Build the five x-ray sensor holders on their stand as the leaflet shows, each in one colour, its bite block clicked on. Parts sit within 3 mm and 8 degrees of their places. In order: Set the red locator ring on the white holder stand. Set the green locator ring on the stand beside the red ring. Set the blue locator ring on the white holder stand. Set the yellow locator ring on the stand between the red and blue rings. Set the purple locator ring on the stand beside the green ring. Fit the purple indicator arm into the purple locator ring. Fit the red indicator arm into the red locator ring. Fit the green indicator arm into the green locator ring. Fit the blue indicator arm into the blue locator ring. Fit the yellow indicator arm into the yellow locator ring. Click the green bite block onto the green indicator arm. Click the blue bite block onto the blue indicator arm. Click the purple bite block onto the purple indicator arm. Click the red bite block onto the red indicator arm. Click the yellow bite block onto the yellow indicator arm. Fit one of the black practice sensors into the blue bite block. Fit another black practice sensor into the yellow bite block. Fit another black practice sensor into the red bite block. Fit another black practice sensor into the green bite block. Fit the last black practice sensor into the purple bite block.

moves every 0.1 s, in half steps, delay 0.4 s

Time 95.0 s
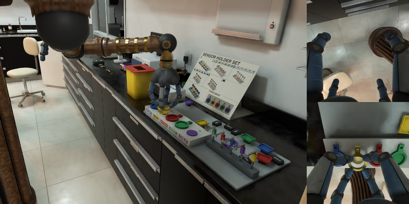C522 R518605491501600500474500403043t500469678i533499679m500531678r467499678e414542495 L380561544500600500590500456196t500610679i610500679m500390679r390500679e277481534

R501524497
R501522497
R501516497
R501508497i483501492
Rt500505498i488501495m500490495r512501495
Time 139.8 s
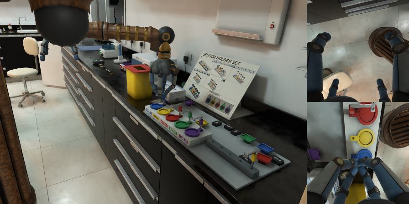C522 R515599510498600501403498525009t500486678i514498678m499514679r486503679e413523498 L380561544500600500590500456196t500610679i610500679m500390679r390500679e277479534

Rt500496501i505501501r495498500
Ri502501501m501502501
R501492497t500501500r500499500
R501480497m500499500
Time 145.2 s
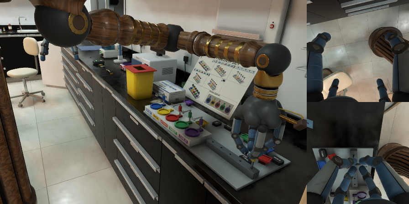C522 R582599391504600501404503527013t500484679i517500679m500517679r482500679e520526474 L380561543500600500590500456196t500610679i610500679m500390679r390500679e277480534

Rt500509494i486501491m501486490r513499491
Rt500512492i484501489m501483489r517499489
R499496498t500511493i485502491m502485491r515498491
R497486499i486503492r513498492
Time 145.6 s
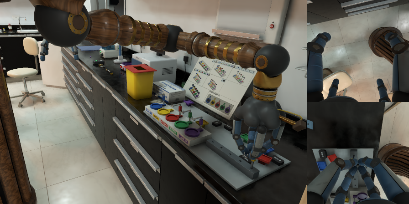C522 R581599391504600501404503528008t500486679i514499678m499514678r485501678e520527475 L380561543500600500590500456196t500610679i610500679m500390679r390500679e277480534

R497472499r513497492
R499456498i487503492
R498448501r513496492e498480505
R497454512e490484511
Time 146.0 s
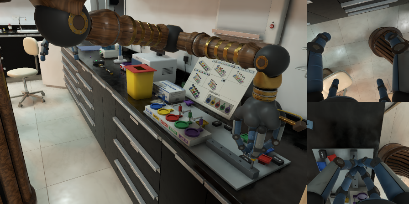C522 R581598391504600501404503528005t500488677i512498677m498512677r486502677e520526475 L380561543500600500590500456196t500610679i610500679m500390679r390500679e277480534

R495464528
R487476554
R479484575i487504492m504486491
R472488589499498503500
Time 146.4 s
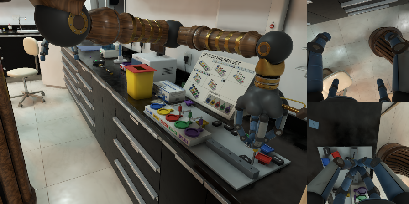C522 R581589392504600501404504528005t500488677i512498677m498512677r486501677e519522476 L380561543500600500590500456196t500610679i610500679m500390679r390500679e277479534

R466492592
R465496592i487505493m504486492r513495492
R462498591501500502500
R459498590e414504538
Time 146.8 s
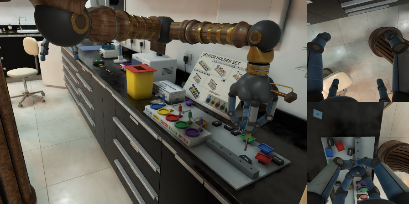C522 R576584411503600501404503527005t500488677i512499677m499512677r487501677e507519485 L380561544500600500590500456196t500610679i610500679m500390679r390500679e277479534

R459498590e413504535
R457500589501500502500i487505492r513494492e413500530
R454500588502500504500e417502524
R454500588e417502520
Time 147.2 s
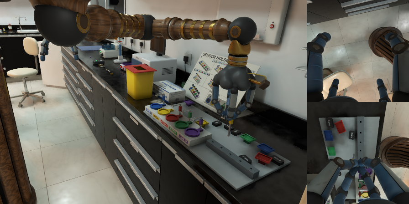C522 R569584429503600500404503527005t500488677i512499677m499513677r487501677e488519495 L380561544500600500590500456196t500610679i610500679m500390679r390500679e277479534

R453502587501498502500e413500517
R451502586
R450502584501500502500t499510494i487506492m505486492r513493492
R447500583502500504500
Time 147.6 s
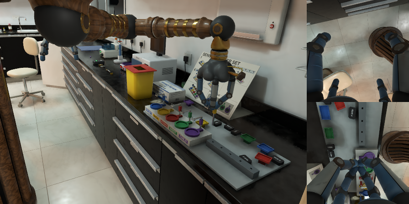C522 R558584452502600500404502527006t500488677i512499677m499513677r486501677e469519501 L380561544500600500590500456196t500610679i610500679m500390679r390500679e277479534

R446500581
R444502580
R440502577499498503500
R438500572e427504493
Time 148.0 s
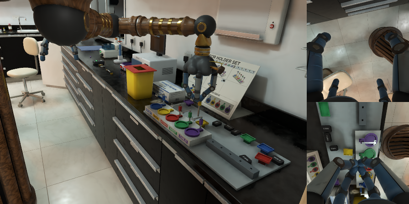C522 R548585469501600500404501527006t500488677i512499677m499513677r486501677e450518503 L380561544500600500590500456196t500610679i610500679m500390679r390500679e277479534

R439500564501500502500t499510494i487507492m506486492r513492492e432504491
R448500550e443502490
R456500533
R471500518
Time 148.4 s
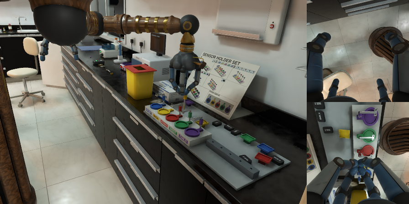C522 R534585487500600499403500526006t500488677i512499677m499513677r486501677e432518502 L380561544500600500590500456196t500610679i610500679m500390679r390500679e277479534

R482498508
hold
R499500498
hold
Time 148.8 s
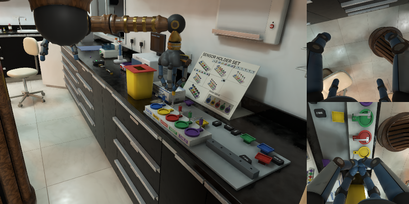C522 R524585495500600500403500526006t500488677i512499677m499513677r486501677e421518500 L380561544500600500590500456196t500610679i610500679m500390679r390500679e277479534

Rt499510493m507486491r513491492
Rt499510493
Rt499510493i488508492
Rt499511494m507486492
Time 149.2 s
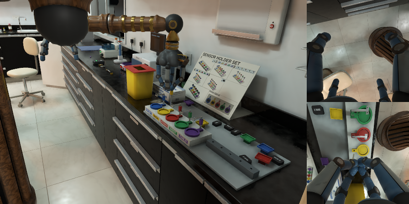C522 R523585496499600500403499526006t500487677i512499677m499513677r486501677e420518500 L380561544500600500590500456196t500610679i610500679m500390679r390500679e277479534

R502498495
hold
hold
R501500497
hold
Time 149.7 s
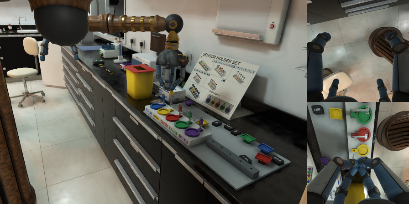C522 R523585496499600500403499526006t500487677i512499677m499513677r486500677e420518500 L380561544500600500590500456196t500610679i610500679m500390679r390500679e277479534

R503502497
R503508492499500498500
R504516489498500496500t499511494m508486492r513490493
R503520492497498497500t499511494
R502520495t499511493r513490492
R500518496499500498500t499511493
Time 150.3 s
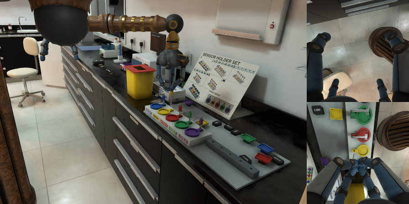C522 R523586495500600499403500526006t500487677i512499677m499513677r486500677e420518500 L380561544500600500590500456196t500610679i610500679m500390679r390500679e277479534

R501518497t499511493
R501520497t499511494
R503524497t499511494m509486492
R502524495t499511494
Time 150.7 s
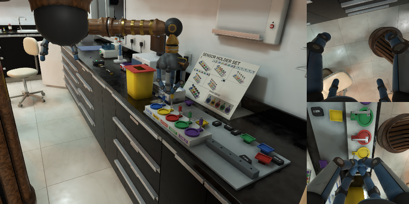C522 R524591494501600498403502525006t500487678i512499677m499513678r486500677e419522500 L380561544500600500590500456196t500610679i610500679m500390679r390500679e277479534

R501522497t499511493i488509493
R501516497t499511493m508486491
R501510497t499506497i494504497m504493496r507496497
R500506496t500500501i499500500m500499500r501500500
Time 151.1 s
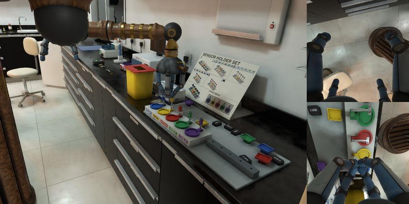C522 R524596494502600498403502525006t500487678i513499677m499513678r487500677e419525499 L380561544500600500590500456196t500610679i610500679m500390679r390500679e277479534

Rt500499500i501500500m500501500r499500500
R501500497t500498500i502500500m500502500r498499500
Rt500498499i502501499m501502499r498499499
Rt500497500i503501500m501503500r497499500
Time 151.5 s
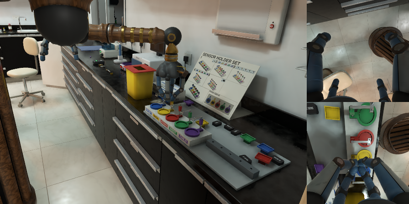C522 R524599494502600498403502525007t500486678i513499678m499513678r486501678e419526499 L380561544500600500590500456196t500610679i610500679m500390679r390500679e277479534

R501498497t500497500i504501500m501504500r496499500
Rt500497500r496499500
Rr497499500
Rt500498500i502501501m500502501r499500501
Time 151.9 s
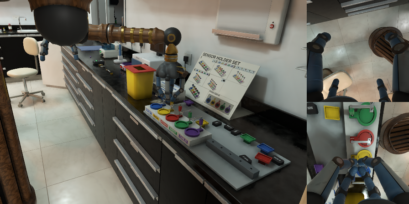C522 R524599495502600498403502525011t500484678i515498677m499515678r484501677e419526499 L380561544500600500590500456196t500610679i610500679m500390679r390500679e277479534

R501494497t500494501i506501501m500506501r495500502
R501482497t500489501i512501501m500512501r489500502
R502466495t500487501i513500501m501513501r487500501
R508450492500504500500t500491500
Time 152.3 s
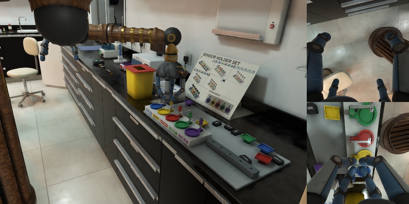C522 R524598495502600498403502525018t500481678i519499678m499519678r480500677e419526499 L380561544500600500590500456196t500610679i610500679m500390679r390500679e277479534

R520444487501508502500e522474510
R537452475501510502500m500502500e545478513
R556470464501514502500i501500500e561484514
R575490453501518502500e587496514
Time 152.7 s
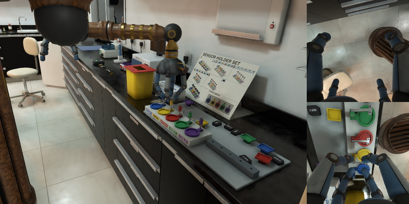C522 R525590494502600498404502527045t500467679i532500679m500532679r468500679e419522500 L380561544500600500590500456196t500610679i610500679m500390679r390500679e277479534

R586504446501522502500
R588514443500524500500
R587520444502526499500
R585524445502528499500
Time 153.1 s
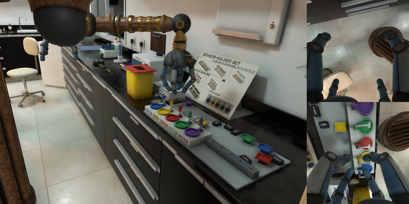C522 R536584487501600498407501537046t500467679i533500679m500533679r467500679e433518503 L380561544500600500590500456196t500610679i610500679m500390679r390500679e277479534

R583526445502528499500
R583528445502528499500
R585530445502528499500e594522480
R585530445502528499500
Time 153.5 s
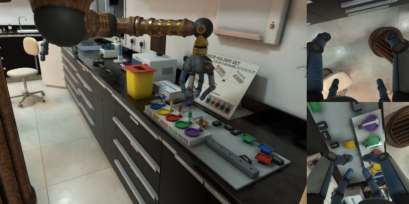C522 R558590474499600499418500557046t500467679i533500679m500533679r467500679e456519503 L380561544500600500590500456196t500610679i610500679m500390679r390500679e277479534

R585530445502526499500
R584530447502524499500
R582530448504524498500
R580526449503522497500
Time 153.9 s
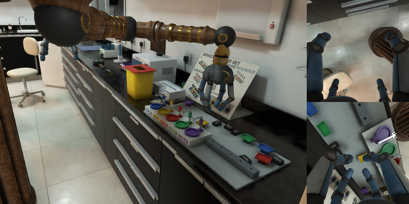C522 R574595464498600500430499572046t500467679i533500679m500533679r467500679e478522499 L380561544500600500590500456196t500610679i610500679m500390679r390500679e276479534

R573522452501516497500
R559516461501512497500
R542510471501508497500
R525504482
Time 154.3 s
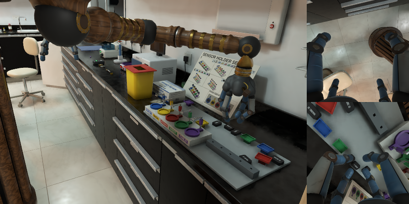C522 R595603451498600502446498584046t500467679i533500679m500533679r467500679e498524490 L380561544500600500590500456196t500610679i610500679m500390679r390500679e276479534

R513500490
hold
R499498498500502500500
hold
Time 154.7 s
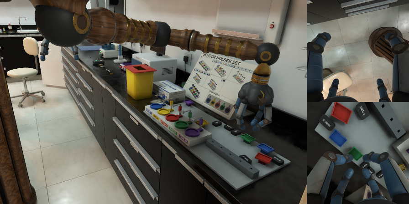C522 R603605445498600502450497586046t500467679i533500679m500533679r467500679e508525484 L380561543500600500590500456196t500610679i610500679m500390679r390500679e277479534

R499498498
R498500496
R498508490e499514498
R495518485e500522496
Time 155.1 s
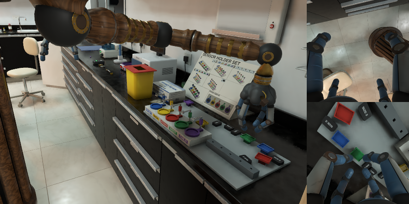C522 R603605445498600502450498587046t500467679i533500679m500533679r467500679e509525483 L380561544500600500590500456196t500610679i610500679m500390679r390500679e277479534

R495528485
R496530486
R498528490
R499518498
R500512500
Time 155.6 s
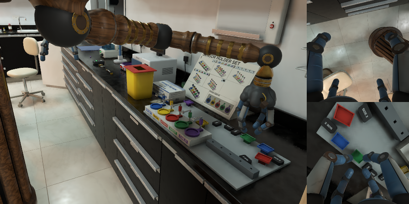C522 R603608443498600502450498587046t500467679i533500679m500533679r467500679e509528483 L380561544500600500590500456196t500610679i610500679m500390679r390500679e277479534

R499506498t500505500i494500500m500494500r505500500
R499504498
R497502499t500505500r505500500
Ri494500500m500499500r506500500
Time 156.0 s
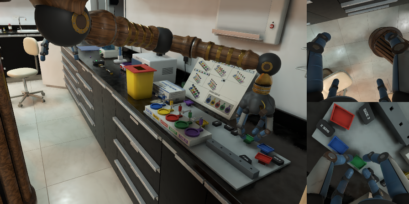C522 R603613442498600502450497587046t500467679i533500679m500533679r467500679e509530482 L380561543500600500590500456196t500610679i610500679m500390679r390500679e277479534

Rt500500499i494500500r505500500
Ri494500499m500500499r506500499
Ri493500499r506500499
Ri499500499r505500500
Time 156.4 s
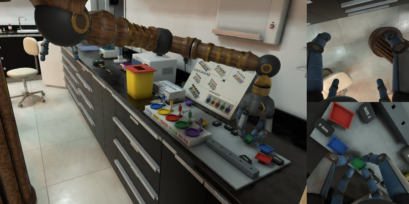C522 R603614442499600502450498587038t500471679i527500679m500529680r472500679e509530482 L380561543500600500590500456196t500610679i610500679m500390679r390500679e277479534

Rt500501500i497500498m500497499r502500499
Rt500505498i491500495m500491496r507500496
R499500498
Rm500493497
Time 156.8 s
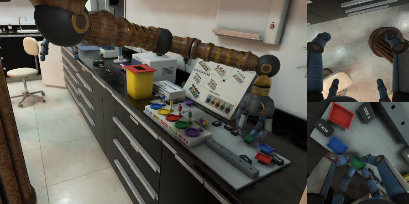C522 R603614442498600502450498587039t500470678i523500680m500529679r478500680e509530482 L380561544500600500590500456196t500610679i610500679m500390679r390500679e277479534

Rt500502499i493500497m500494497r506500497
Rt500502499i491501496m500493497r507500496
R501498497t500502499i490501495m500491496r508501496
R499492498t500503499i489501495m500490496r509501495
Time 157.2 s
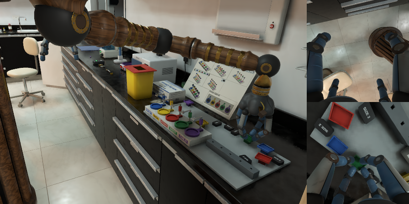C522 R603614442498600502450498587031t500475677i521499678m500525678r480500678e509530482 L380561544500600500590500456196t500610679i610500679m500390679r390500679e277479534

R497482497t500504498i488501494m501489495r511501494
R486470502t500505498i487501494m501489495r512501494
R463460510501500497500i487501493m500488494
R439454516
R418452523t500506497i486501492r513501493
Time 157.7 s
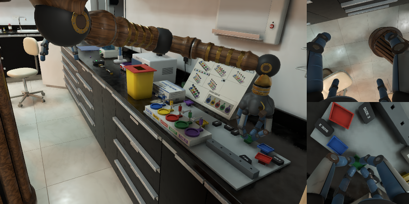C522 R602613442498600502450498587030t500475677i520499678m500525678r480499677e509530482 L380561544500600500590500456196t500610679i610500679m500390679r390500679e277479534

R409452527t500507496i484501491m500485492r515501492
R407452526497500499500t500509495i482501489m500483491r517501490e409486543
R406454524i481501489r518501490e405490538
R405454527500500500500
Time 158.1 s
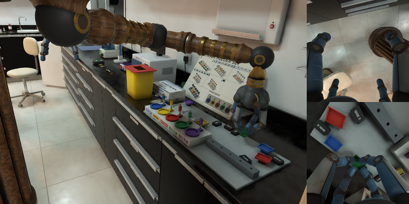C522 R593605445500600503450498587030t500475677i520499678m500525678r480499678e498525490 L380561543500600500590500456196t500610679i610500679m500390679r390500679e277479534

R407454526500498500500
R405456527
R405456527498500501500
R407458526
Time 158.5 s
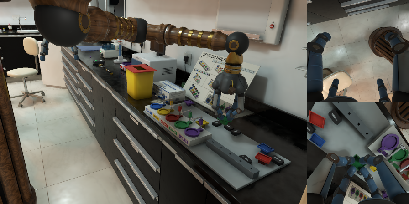C522 R572594451502600502451499587030t500475677i520499678m499525678r480499678e476520499 L380561544500600500590500456196t500610679i610500679m500390679r390500679e277479534

R416464522e405490507
R432474519
R451484513501500502500
R468492508
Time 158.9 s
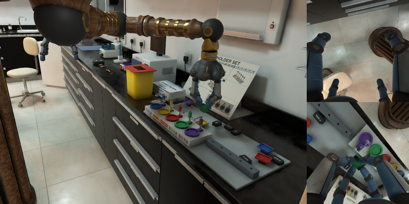C522 R551584458504600502450500587030t500475677i520499678m499525678r480499678e453515503 L380561544500600500590500456196t500610679i610500679m500390679r390500679e277479534

R482496504t500507496i483501490m501485492r515501491
Rt500505498i487501493m501488494r512501494
hold
hold
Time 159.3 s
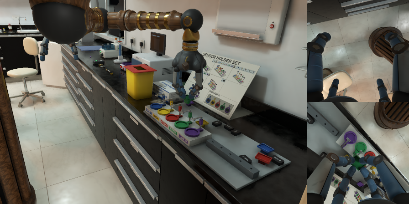C522 R537579462504600502450500587030t500475677i520499678m499525678r480499678e440513503 L380561544500600500590500456196t500610679i610500679m500390679r390500679e277479534

R500506489t500505497
R496516482
R496528482
R498534486
